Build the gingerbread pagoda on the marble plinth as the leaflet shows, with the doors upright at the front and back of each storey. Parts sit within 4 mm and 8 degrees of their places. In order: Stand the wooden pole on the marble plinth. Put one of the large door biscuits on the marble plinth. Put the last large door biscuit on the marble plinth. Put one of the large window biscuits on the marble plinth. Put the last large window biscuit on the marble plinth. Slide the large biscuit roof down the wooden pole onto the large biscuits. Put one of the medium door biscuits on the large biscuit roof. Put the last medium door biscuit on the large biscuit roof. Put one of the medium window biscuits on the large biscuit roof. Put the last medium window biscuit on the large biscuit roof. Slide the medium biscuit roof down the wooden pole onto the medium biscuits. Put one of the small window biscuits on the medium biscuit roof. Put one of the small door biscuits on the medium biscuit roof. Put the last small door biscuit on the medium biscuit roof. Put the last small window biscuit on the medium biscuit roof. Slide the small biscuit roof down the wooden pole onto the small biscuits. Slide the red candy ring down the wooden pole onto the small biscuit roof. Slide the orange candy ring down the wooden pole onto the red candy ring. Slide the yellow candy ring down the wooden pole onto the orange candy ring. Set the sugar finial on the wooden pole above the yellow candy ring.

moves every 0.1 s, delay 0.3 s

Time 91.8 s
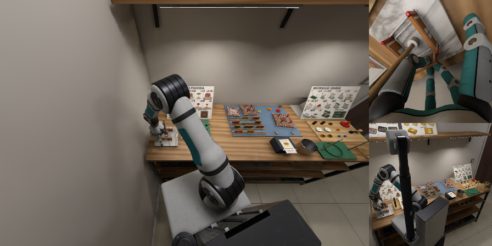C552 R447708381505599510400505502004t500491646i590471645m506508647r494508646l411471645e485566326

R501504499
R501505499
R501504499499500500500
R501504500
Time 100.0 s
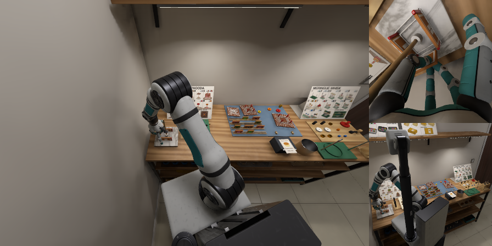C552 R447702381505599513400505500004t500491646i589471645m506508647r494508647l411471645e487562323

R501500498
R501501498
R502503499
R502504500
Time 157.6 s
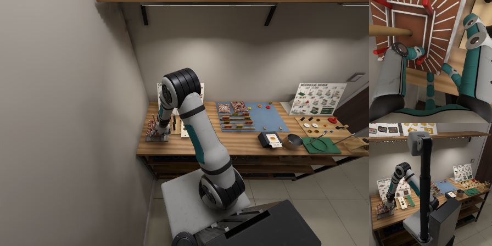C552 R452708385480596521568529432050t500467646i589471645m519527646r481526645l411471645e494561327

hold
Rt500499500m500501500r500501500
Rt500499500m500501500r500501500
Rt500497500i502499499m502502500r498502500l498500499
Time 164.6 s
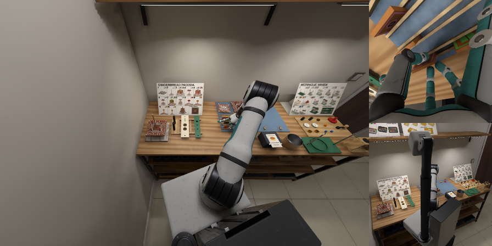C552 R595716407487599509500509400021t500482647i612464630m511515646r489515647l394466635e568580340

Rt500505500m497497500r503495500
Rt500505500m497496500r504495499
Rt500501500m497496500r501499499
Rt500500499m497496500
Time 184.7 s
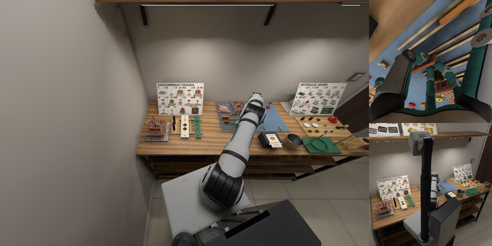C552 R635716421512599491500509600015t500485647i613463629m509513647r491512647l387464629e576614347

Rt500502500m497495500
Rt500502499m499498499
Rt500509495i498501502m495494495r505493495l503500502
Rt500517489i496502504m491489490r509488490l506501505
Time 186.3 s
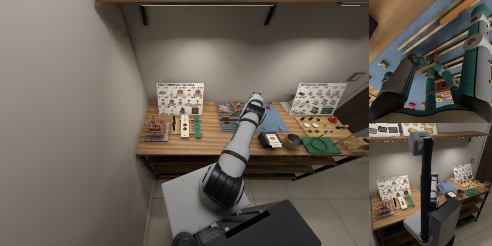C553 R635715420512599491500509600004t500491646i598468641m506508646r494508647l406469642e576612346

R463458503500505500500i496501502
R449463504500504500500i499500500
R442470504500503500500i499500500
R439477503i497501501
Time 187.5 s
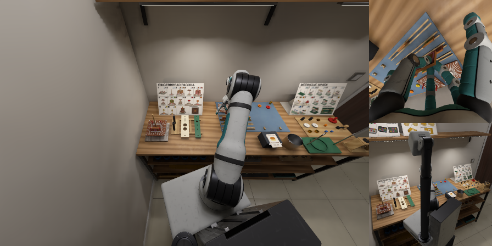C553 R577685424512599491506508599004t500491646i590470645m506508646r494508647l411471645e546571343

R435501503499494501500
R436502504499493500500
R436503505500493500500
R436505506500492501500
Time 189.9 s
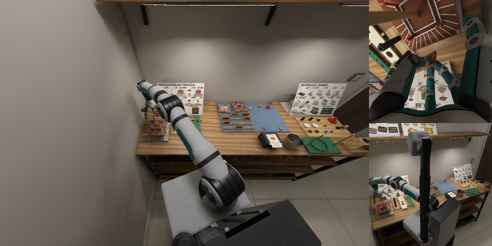C553 R436690419519598494486509599004t500491646i589471645m506508646r494508647l411471645e481596342

R499495490
hold
hold
R502499499
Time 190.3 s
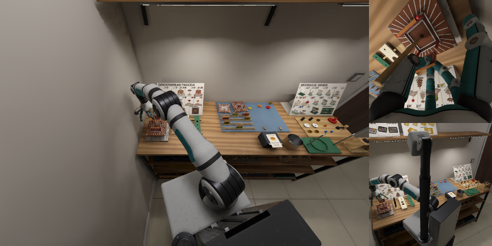C552 R433686409520598493500508600004t500491646i589471645m506508646r494508647l411471645e479589338

hold
R503501498
R503503498
R503504499500499501500
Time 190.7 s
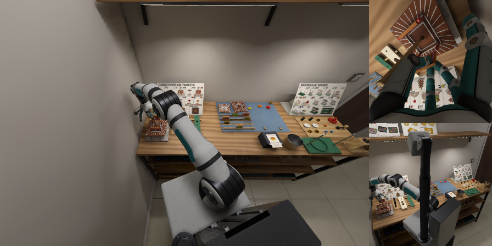C552 R433686409520598492500508600004t500491646i589471645m506508646r494508647l411471645e479589338

R502503499
R502502499500500500500
R501501499
hold
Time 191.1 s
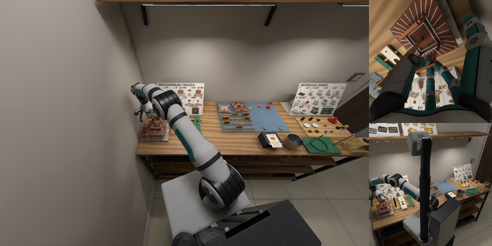C552 R433688409519598492499508600004t500491646i589471645m506508646r494508647l411471645e480589338

R500500499
R500501499
R501502499
R502503499500500501500
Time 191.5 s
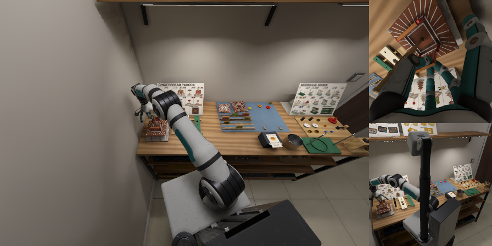C552 R433689409519598492499508600004t500491646i589471645m506508646r494508647l411471645e479590338

R503504499500500502500
R503504499500500502500
R503504499500500502500
R502504500500500502500
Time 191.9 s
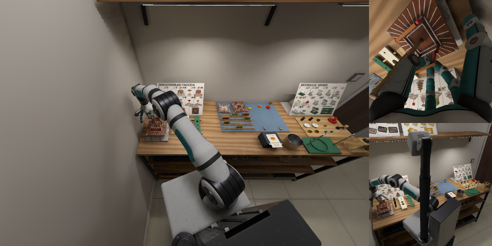C552 R433690409519598492499508600004t500491646i589471645m506508646r494508647l411471645e479591338

R502504500
R502505499501500501500
R502505499
R502504499500500501500
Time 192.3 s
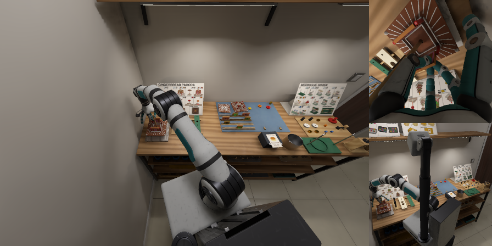C552 R433693409516598492499508600004t500491646i589471645m506508646r494508647l411471645e480590339

R501504499
R501505499
R501504499
R502502499
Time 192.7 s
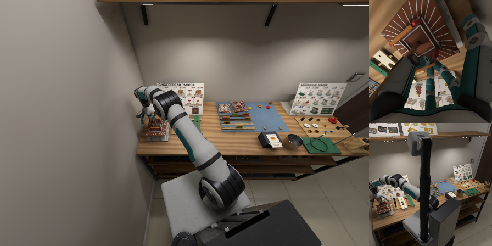C552 R434695409515599492499508600004t500491646i589471645m506508646r494508647l411471645e480591339

hold
hold
R501499500
hold
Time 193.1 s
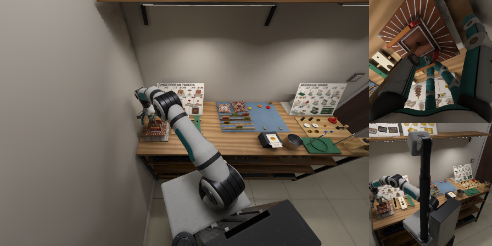C552 R434697408515599492499508600004t500491646i589471645m506508646r494508647l411471645e480591339

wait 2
Rm491488491r512483486
R502498499
R503498499
hold
R502499500
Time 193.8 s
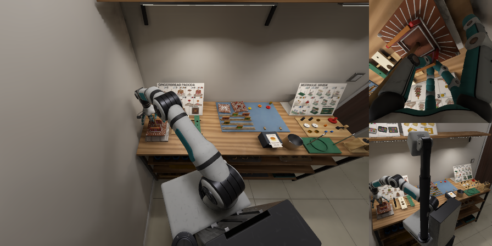C552 R433697409515599492499508600004t500491646i589471645m506508646r494508647l411471645e480592339

hold
hold
R502500499
R502502499
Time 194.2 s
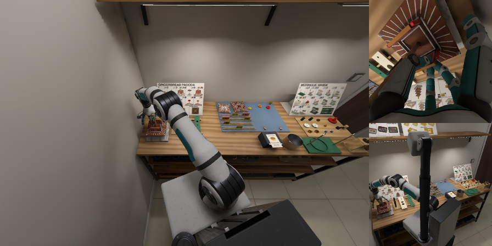C552 R434697409515599492499508600004t500491646i589471645m506508646r494508647l411471645e480591339

R501504499500500501500
R501504500
R502503500500500502500
hold
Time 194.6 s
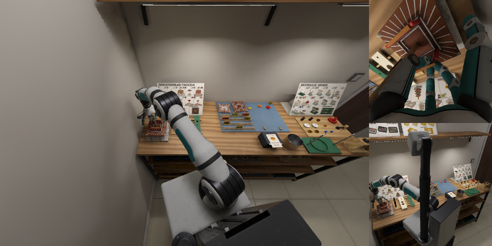C552 R434698409515599492499508600004t500491646i589471645m506508646r494508647l411471645e480592340

hold
R501499499
hold
Rt500513492m493492494r508488491
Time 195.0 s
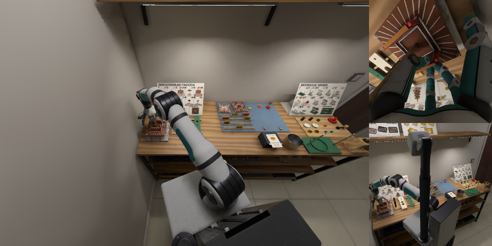C552 R434699409513599492499508600004t500491646i589471645m506508646r494508647l411471645e480592340

Rt500504498m498498499r503496498
Rt500499500m500501500r500501500
hold
Rt500500499m500500499r500500499
Rt500500499m501500499r500500499
Rt500497499i502499499m502502499r498502499l498500499
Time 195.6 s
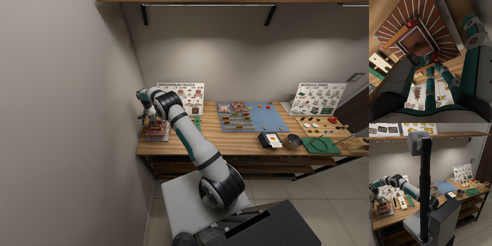C552 R434699409513599492499508600008t500489647i589471645m507510647r493510647l411471645e480592340

Rt500493500i510497495m503504500r496505500l490497495
Rt500493500i516495491l487496492
Rt500496501i515495490m502503501l487496492
Ri513495490l488496492
Rt500501500i509497493m500501500l491497494
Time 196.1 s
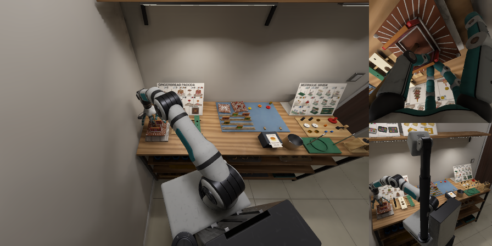C552 R434700409513599492499508600017t500483646i597469641m510513646r490513647l403469641e480592340

Rl493497494
Ri504499497
hold
R501496499t500499500l497499497
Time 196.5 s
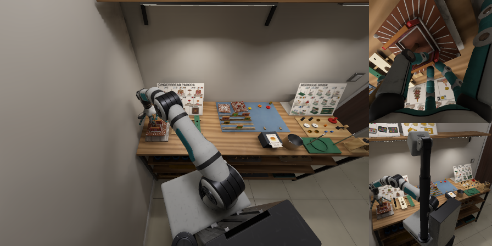C552 R434700409513599492499508600020t500482646i612464630m510514647r489515647l390464631e480592340

R501485500
R502474504
R505472518
R511477531
R527485539
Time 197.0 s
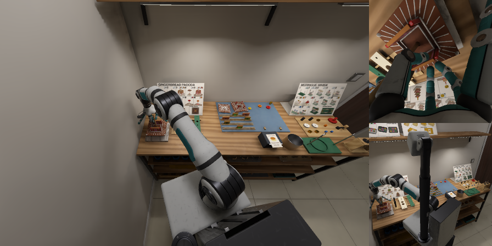C552 R434694410513599492499508600020t500481646i613463629m510514647r489515647l389464631e481590339

R543490538500501501500
R556493528m500501500
R563495517501502501500
R566497510501503500500
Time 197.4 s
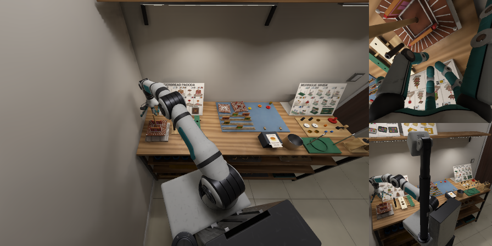C553 R444687424513599492499508600020t500481646i613463629m511514647r489515647l389463631e487596345

R567499508500503500500
R566501507500503500500
R567503505500503500500
R567504504
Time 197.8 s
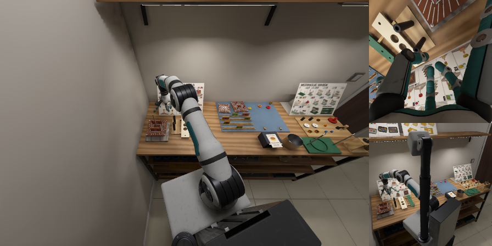C552 R471686431511599492503508600021t500481646i613463629m511515647r489515647l389463631e499586348

R567506503500502500500
R566507502
R565509501
R564510501501501499500
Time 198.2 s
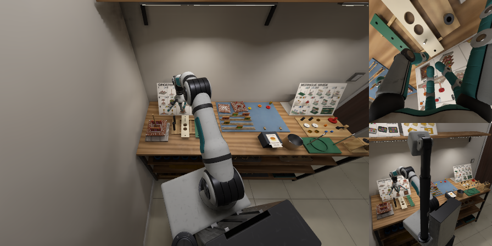C552 R499689433510599491506508599021t500481646i613463629m511515647r489515647l389463631e512580349

R562511500
R560510499
R557510499500499500500
R554510499
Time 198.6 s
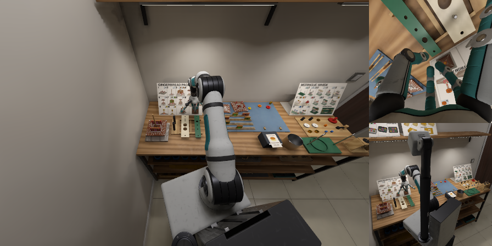C553 R526693434511599492508507599021t500481646i613463629m511515647r489515647l389463631e524580350

R552510499500499499500
R550509499500499499500
R547509499500498499500
R545509498
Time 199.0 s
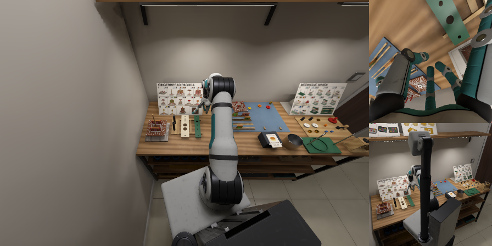C553 R549698434511599492506508599021t500481646i613463629m511515647r489515647l389463631e535583352

R544508498500498499500
R543507499
R540507499500498500500
R537507499500498500500
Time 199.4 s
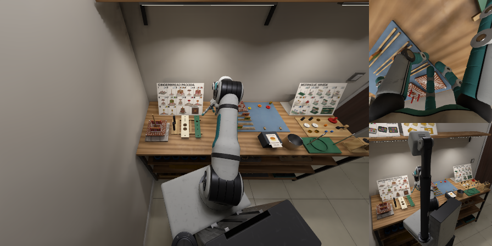C553 R566702433511599491504508600021t500481646i613463629m511515647r489515647l389463631e542586352

R531506498
R518503498500499499500
hold
hold
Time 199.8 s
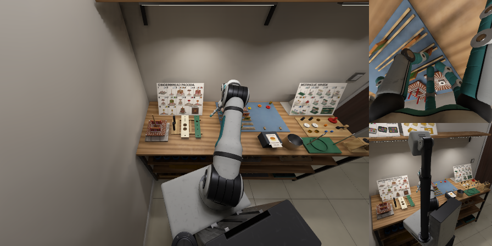C553 R584705433511599491501509600021t500481646i613463629m511515647r489515647l389463631e552593353

hold
hold
hold
R498499499
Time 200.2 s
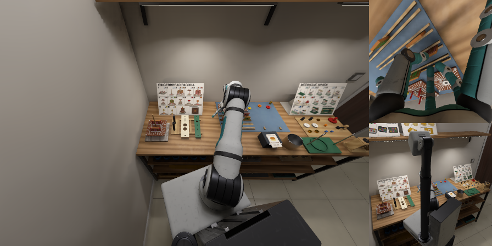C553 R586706433512599491501509600021t500481646i613463629m511515647r489515647l389463631e553594353

hold
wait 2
R499510498
R499521498
R499524498
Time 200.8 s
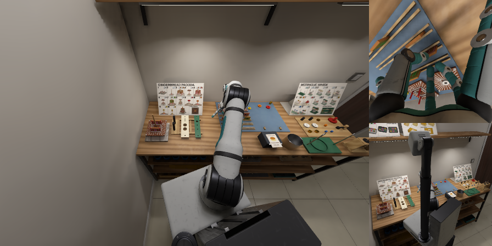C553 R585706433512599491501509600021t500481646i613463629m511515647r489515647l389463631e553594353

R500519499
R500511498
hold
hold
